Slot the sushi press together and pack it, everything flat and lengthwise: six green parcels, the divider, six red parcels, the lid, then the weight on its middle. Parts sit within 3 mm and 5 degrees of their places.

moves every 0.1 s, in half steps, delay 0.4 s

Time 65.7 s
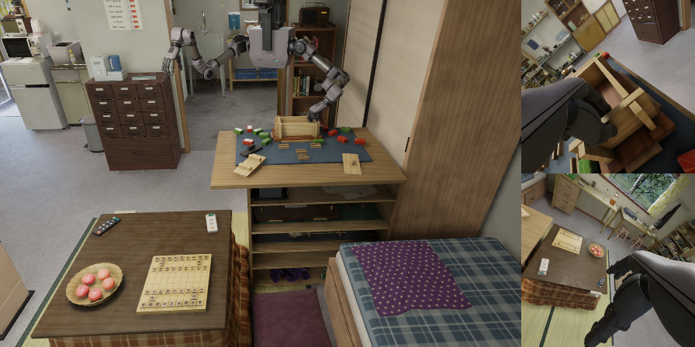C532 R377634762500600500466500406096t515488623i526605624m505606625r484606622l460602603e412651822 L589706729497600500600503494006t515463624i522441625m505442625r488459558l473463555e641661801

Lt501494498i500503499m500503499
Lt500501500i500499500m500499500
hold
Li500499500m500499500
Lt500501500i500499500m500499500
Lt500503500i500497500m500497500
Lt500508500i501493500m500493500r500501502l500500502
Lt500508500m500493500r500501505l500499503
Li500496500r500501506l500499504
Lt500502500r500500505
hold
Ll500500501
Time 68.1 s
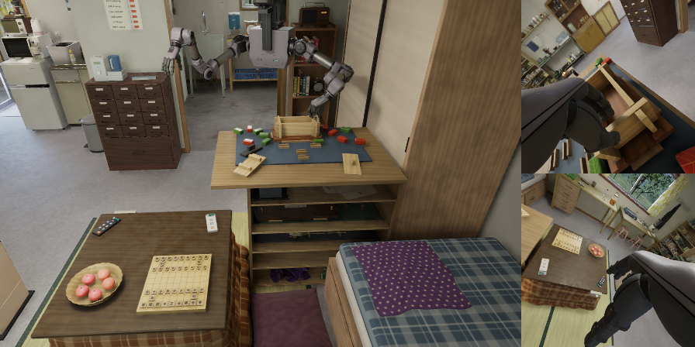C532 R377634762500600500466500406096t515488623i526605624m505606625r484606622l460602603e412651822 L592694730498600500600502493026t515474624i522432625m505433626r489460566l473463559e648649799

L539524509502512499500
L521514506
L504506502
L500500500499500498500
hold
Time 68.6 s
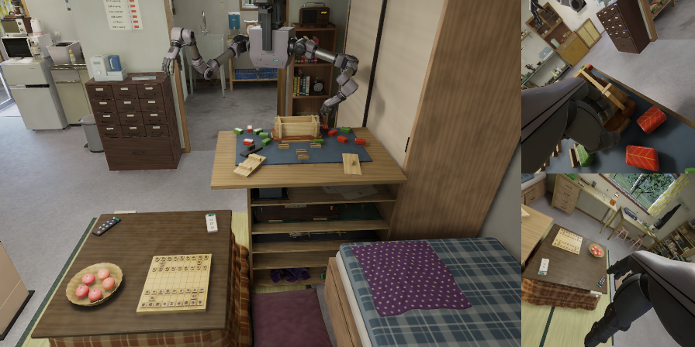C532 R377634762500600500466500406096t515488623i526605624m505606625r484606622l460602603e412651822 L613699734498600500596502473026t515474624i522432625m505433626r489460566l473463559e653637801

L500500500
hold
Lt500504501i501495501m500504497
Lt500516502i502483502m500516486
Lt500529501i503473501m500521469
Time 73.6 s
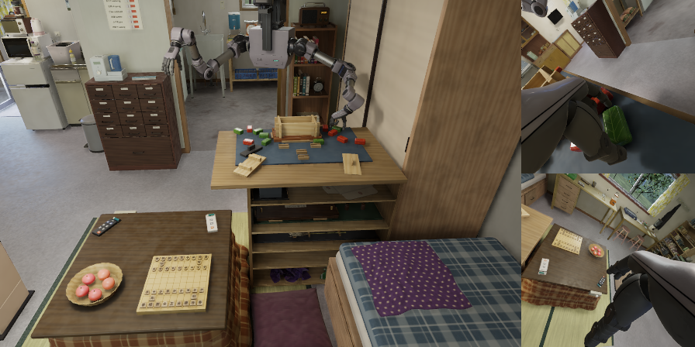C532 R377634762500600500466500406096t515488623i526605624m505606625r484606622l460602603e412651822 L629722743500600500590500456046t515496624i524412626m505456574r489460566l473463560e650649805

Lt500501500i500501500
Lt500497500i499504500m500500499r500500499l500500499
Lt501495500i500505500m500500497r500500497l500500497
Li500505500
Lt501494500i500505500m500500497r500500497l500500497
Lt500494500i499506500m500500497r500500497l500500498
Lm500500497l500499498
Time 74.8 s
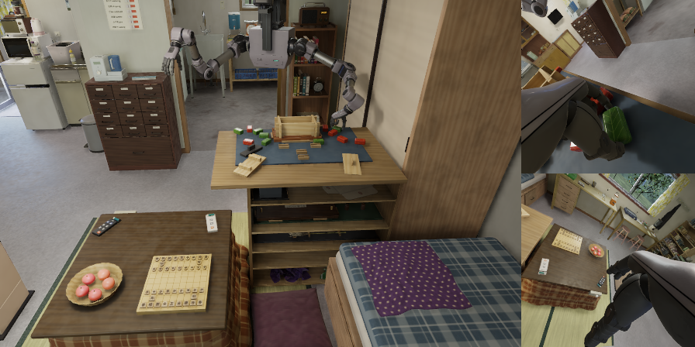C532 R377634762500600500466500406096t515488623i526605624m505606625r484606622l460602603e412651822 L629723743500600500590500456037t515490624i523420626m505456569r489460561l473462555e650649805

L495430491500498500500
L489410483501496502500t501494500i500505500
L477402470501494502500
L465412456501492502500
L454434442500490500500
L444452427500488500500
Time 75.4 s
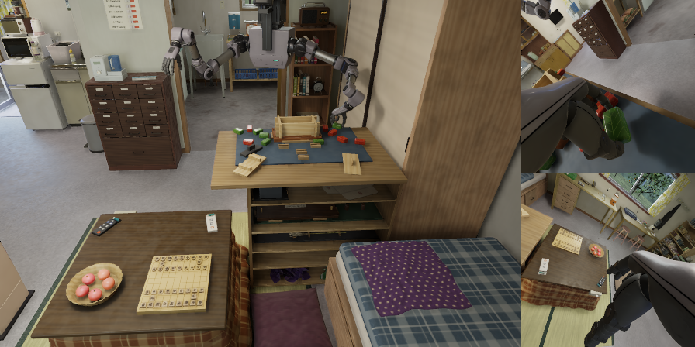C532 R377634762500600500466500406096t515488623i526605624m505606625r484606622l460602603e412651822 L629717743500600500590500456036t515489625i523421625m505456566r488459559l473461554e654639804

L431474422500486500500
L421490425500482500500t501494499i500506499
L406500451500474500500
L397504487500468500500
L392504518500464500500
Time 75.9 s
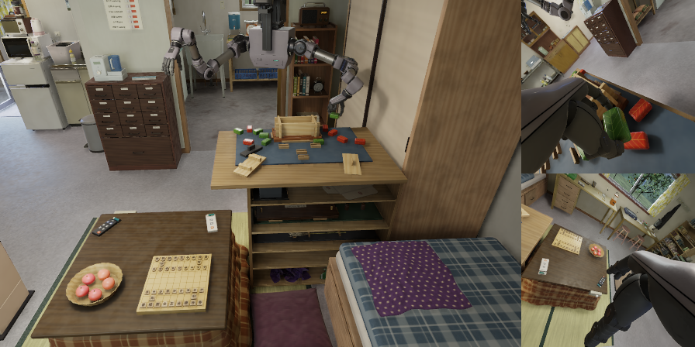C532 R377634762500600500466500406096t515488623i526605624m505606625r484606622l460602603e412651822 L619693730500600500593500464034t515488625i523421626m505456566r488459559l473461554e649644797

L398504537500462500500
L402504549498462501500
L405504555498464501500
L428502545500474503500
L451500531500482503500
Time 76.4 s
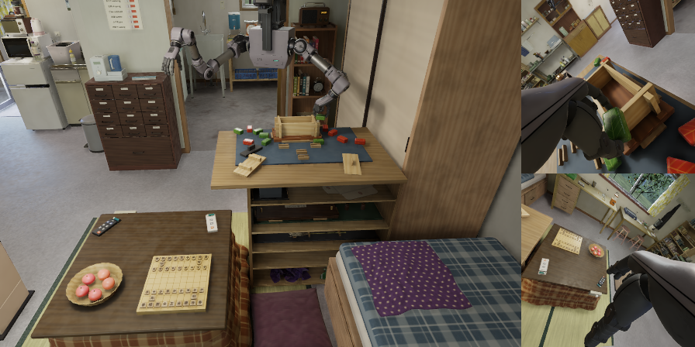C532 R377634762500600500466500406096t515488623i526605624m505606625r484606622l460602603e412651822 L594692721500600500599500488033t515488624i523422625m505456566r488459559l473461554e636659791

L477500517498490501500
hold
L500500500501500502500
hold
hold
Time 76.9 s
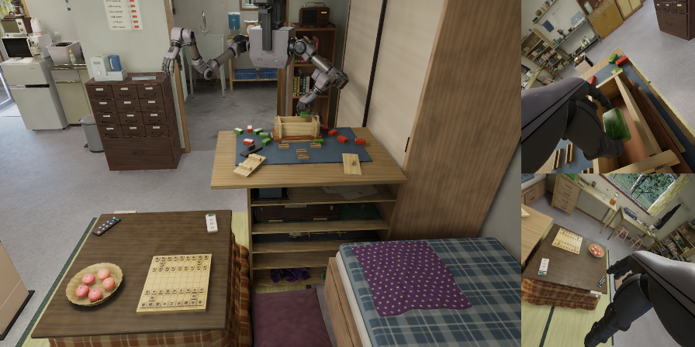C532 R377634762500600500466500406096t515488623i526605624m505606625r484606622l460602603e412651822 L573692732500600500599500516033t515487624i523422625m505456566r488459559l473461554e640663800

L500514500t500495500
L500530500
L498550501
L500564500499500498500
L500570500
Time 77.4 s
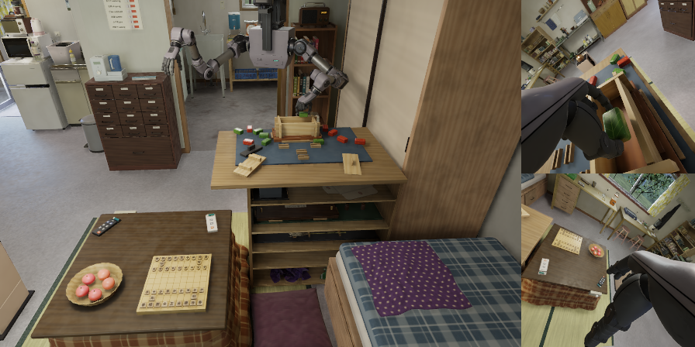C532 R377634762500600500466500406096t515488623i526605624m505606625r484606622l460602603e412651822 L572693733499600500598500517033t515487624i523422625m505456566r488459559l473461554e640663801

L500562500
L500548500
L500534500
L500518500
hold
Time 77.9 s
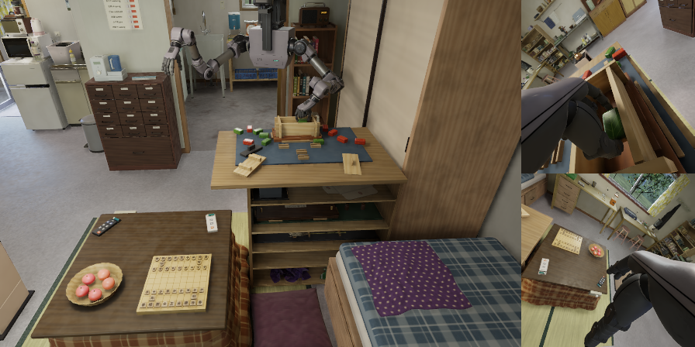C532 R377634762500600500466500406096t515488623i526605624m505606625r484606622l460602603e412651822 L572705733500600500598500517033t514487624i523422625m505456566r488459559l473461554e634673805

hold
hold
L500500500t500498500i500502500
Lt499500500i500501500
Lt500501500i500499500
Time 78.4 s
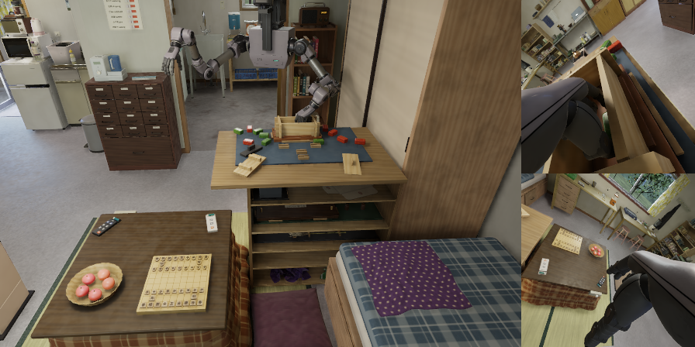C532 R377634762500600500466500406096t515488623i526605624m505606625r484606622l460602603e412651822 L572715733500600500598500517033t514487624i523422625m505456566r488459559l473461554e629678808

hold
L500500500t501501500i500499500
Lt500501500i500499500
Lt500505500i500494500
L499500498500500497500t500507500i501491500m500500504r500501504l500501503
L496494498501502486500i501493500m500500506r500501505l500501504
L494488500502502475500t501503500m500500506r500501506l500501504
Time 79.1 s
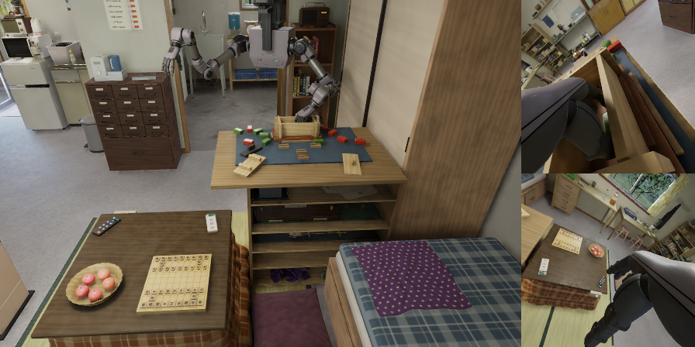C532 R377634762500600500466500406096t515488623i526605624m505606625r484606622l460602603e412651822 L572715733500600500598500517035t514489624i523420625m505456566r488459559l473461554e629678808

L492486499500500469500m500500504l500501503
L492488499500500469500
L494492500502500480500r500500501
Lm500500501
L503500500500500497500
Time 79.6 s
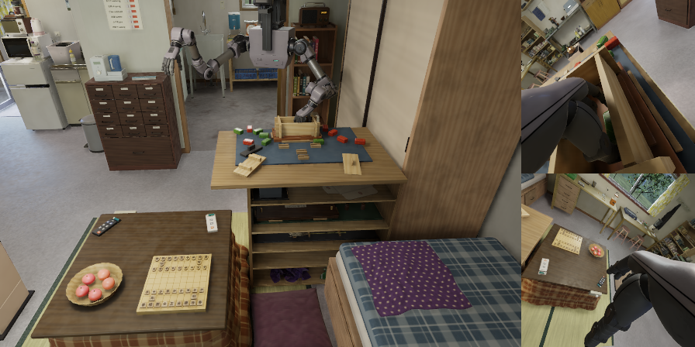C532 R377634762500600500466500406096t515488623i526605624m505606625r484606622l460602603e412651822 L572713733510600500598491516046t514496624i524412625m505456572r489460563l473462558e623683806

hold
hold
L497500500500500494500t500498500i500502500
L496500501501500489500t500495500i500506500
L498500501t500492500i499509500
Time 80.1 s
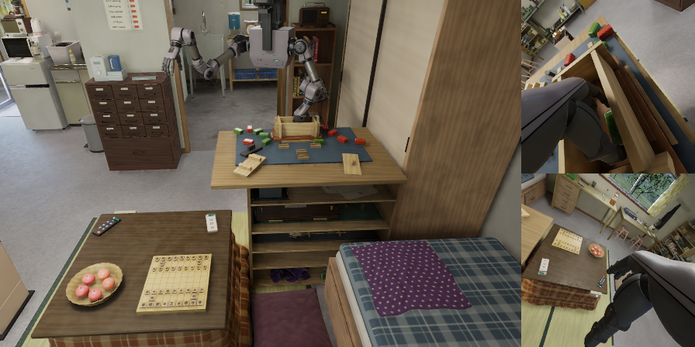C532 R377634762500600500466500406096t515488623i526605624m505606625r484606622l460602603e412651822 L571712733524597501596476517047t515496624i524412625m505457574r489460566l473463559e610689803

L504500499t500490500i500505500
L507502499t500496500i500505500
L506502500t500497500i500504500
L506502500
L506502500t500498500
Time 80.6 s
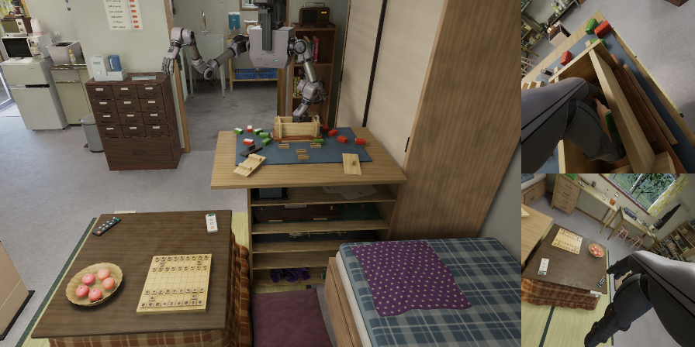C532 R377634762500600500466500406096t515488623i526605624m505606625r484606622l460602603e412651822 L571712733529596501594471516039t515492624i524417625m505457574r489460566l473463559e605691803

L506502500t500499500i500502500
L508500501t500496500i499506500m500500498r500500498l500499498
L511500501t500495499i499507499m500500497r500500497l500500497
L508500501t500499500i500499500m500500501r500500501l500500501
L506500500m500500502
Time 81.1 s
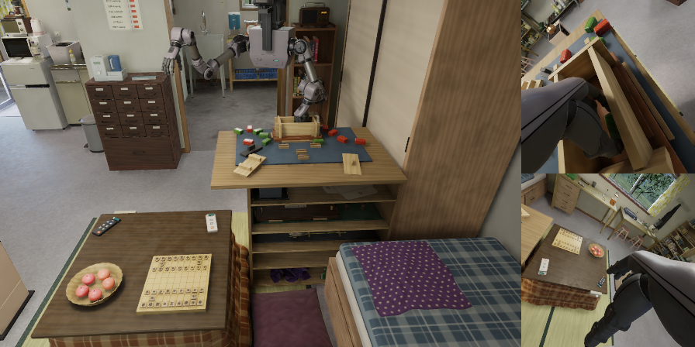C532 R377634762500600500466500406096t515488623i526605624m505606625r484606622l460602603e412651822 L573712733529596501594471516031t515486624i523423626m505457574r489460566l473463559e607690803

L506500500
hold
hold
hold
L492488499t500504500i500497500
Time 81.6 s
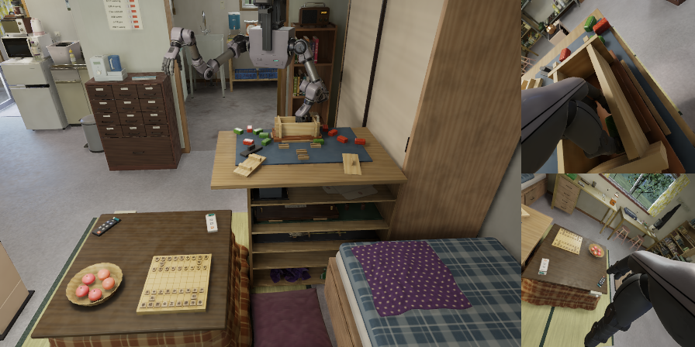C532 R377634762500600500466500406096t515488623i526605624m505606625r484606622l460602603e412651822 L575712733529596501594471516027t515483624i523425625m505457574r489460565l473463559e610689803

L483472499499500498500t500507500i501493500
L482448497t500510500i501490500
L492430494500500500500t500511500i501489500
L514432470501500507500t500509500i501492500
L534452445500500513500
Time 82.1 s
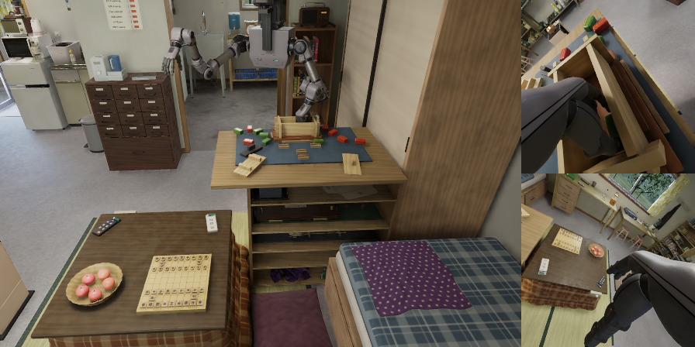C532 R377634762500600500466500406096t515488623i526605624m505606625r484606622l460602603e412651822 L575711733529596501594471516029t515484624i523423626m505456574r489460566l473462560e611689803

L549468425500498518500i500498500
L554482415500498521500
L555496414498498523500
L554510415497498521500
L548534423497498518500
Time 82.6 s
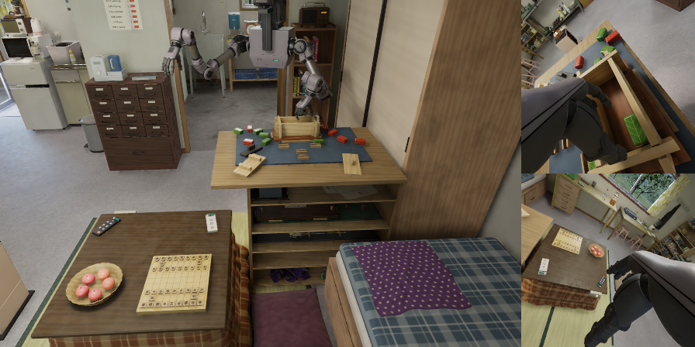C532 R377634762500600500466500406096t515488623i526605624m505606625r484606622l460602603e412651822 L575696727525597501595475516049t515498624i524410626m505456574r489460566l473462560e615681793

L541558434497500515500
L528578455498500510500
L518586472500500506500
L507572486
L502548496
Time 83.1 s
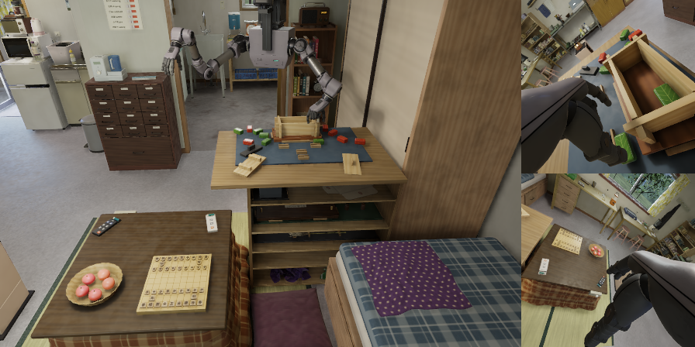C532 R377634762500600500466500406096t515488623i526605624m505606625r484606622l460602603e412651822 L589697705506600500598494518051t515499624i525409626m505456574r489460566l473462560e620669783

L500522500
hold
L500502500
hold
hold
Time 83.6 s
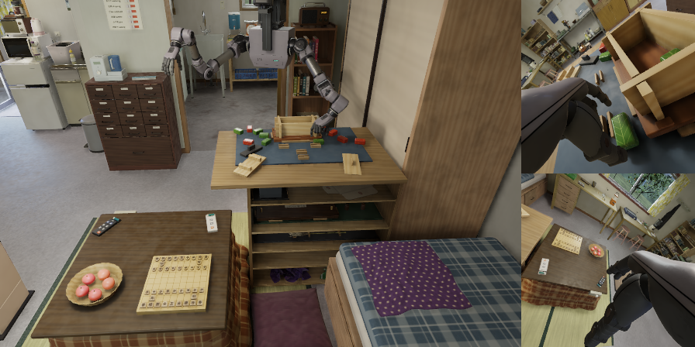C532 R377634762500600500466500406096t515488623i526605624m505606625r484606622l460602603e412651822 L593715697500600500598500518051t515499624i525409626m505456574r489460566l473462560e612670778

hold
L500518500t500496500i500503500
L499534498t500495500i500505500
L497534500t500495500
L500522500t500495500i500505500
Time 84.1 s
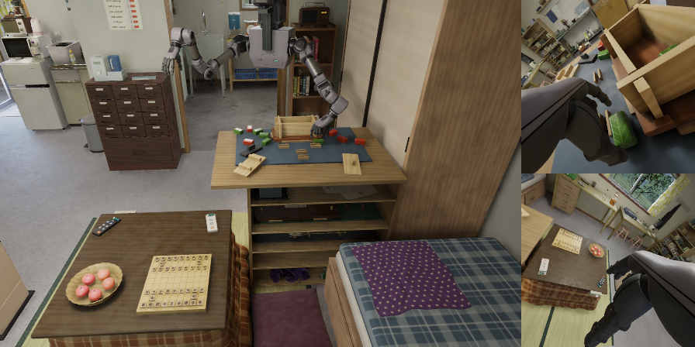C532 R377634762500600500466500406096t515488623i526605624m505606625r484606622l460602603e412651822 L593716697500600500598500518051t515499624i525409626m505456574r489460566l473462560e612670779

Lt500495500i500505500
L500504500i500505500
L500500500498500501500t500497500i500505500
L500500500t500499500i500503500
Lt500495500i499505500m500500497r500500497l500500498
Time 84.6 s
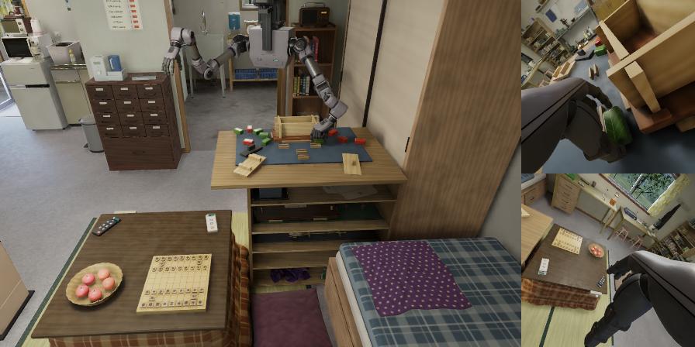C532 R377634762500600500466500406096t515488623i526605624m505606625r484606622l460602603e412651822 L593722697500600500598500518041t515492624i524415626m505456574r489460566l473462560e610671778

hold
Lt501494500i500505500m500500497r500500497l500500497
Lt501494500i500505500m500500497r500500497
Lm500500497r500500497l500500498
Li500506499m500500497l500500498
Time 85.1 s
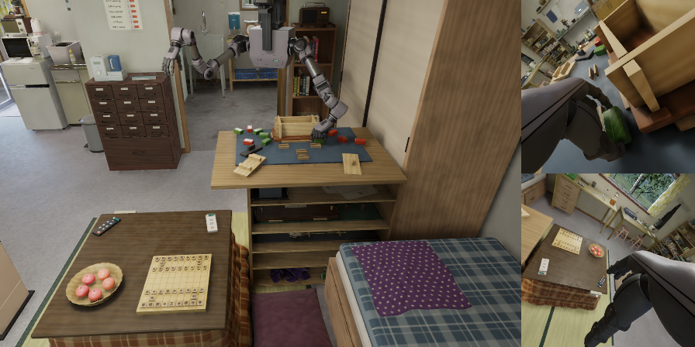C532 R377634762500600500466500406096t515488623i526605624m505606625r484606622l460602603e412651822 L593723697500600499598500518038t515491624i524418626m505456573r489460565l473462559e610672779

Lt500494500m500500497r500499498
hold
L500498500l500499499
L500484500
L500466500
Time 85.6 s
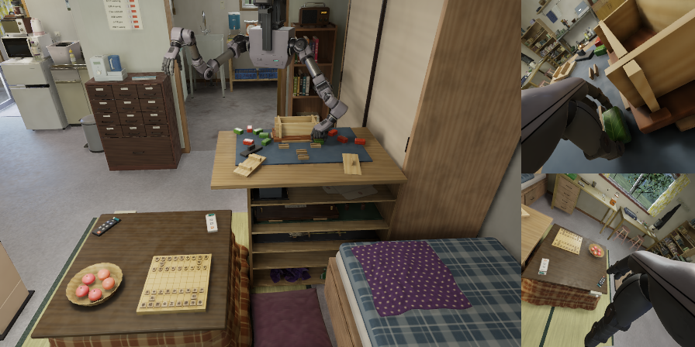C532 R377634762500600500466500406096t515488623i526605624m505606625r484606622l460602603e412651822 L593723697500600499598500518036t515489624i524419626m505456568r489460560l473462555e610672779

L498438501
L494416505
L488406510t501494500i499506500r500499499l500499499
L482404516
L473406523
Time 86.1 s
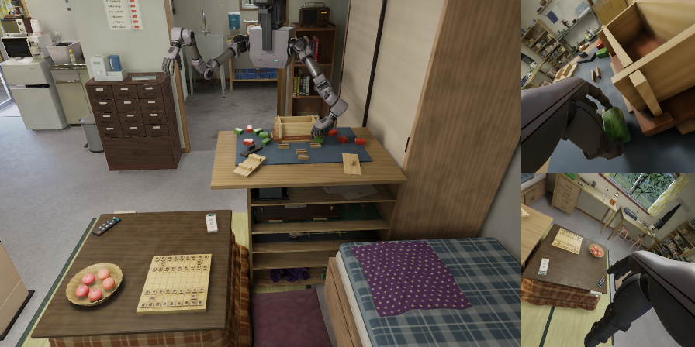C532 R377634762500600500466500406096t515488623i526605624m505606625r484606622l460602603e412651822 L593719697500600499598500518035t514489625i523420625m505456567r488459559l473462554e611671779

L463410531
L454420542
L446434548
L437446556
L430458562
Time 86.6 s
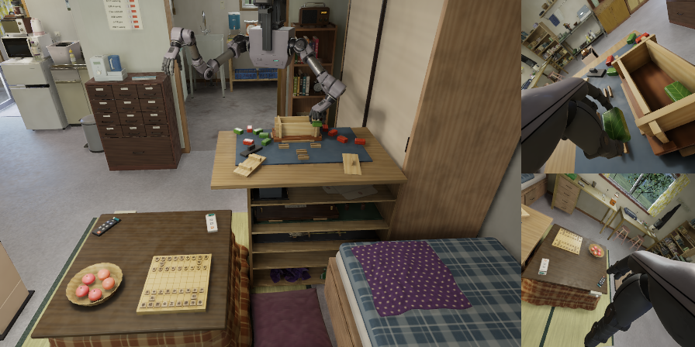C532 R377634762500600500466500406096t515488623i526605624m505606625r484606622l460602603e412651822 L589694701500600499598500518034t515488625i523421626m505456567r488458559l472461553e619667780

L426474565
L425486566
L428510564
L433532557t501493499i500505499
L450558543503502500500
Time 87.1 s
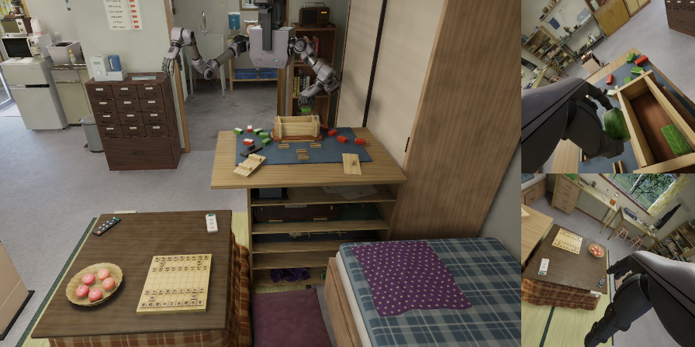C532 R377634762500600500466500406096t515488623i526605624m505606625r484606622l460602603e412651822 L571676717500600499598500518033t515488625i523421626m505456567r488458559l472461553e623667783

L468574527
L486566514
L494546505
L500522500
hold
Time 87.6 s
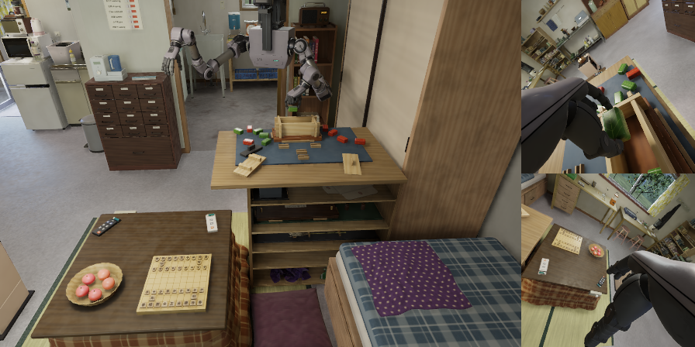C532 R377634762500600500466500406096t515488623i526605624m505606625r484606622l460602603e412651822 L555684731500600500598500518032t515486624i523421625m505456567r488458559l472461553e612680790

hold
hold
L500512500
L500528500
L501550502
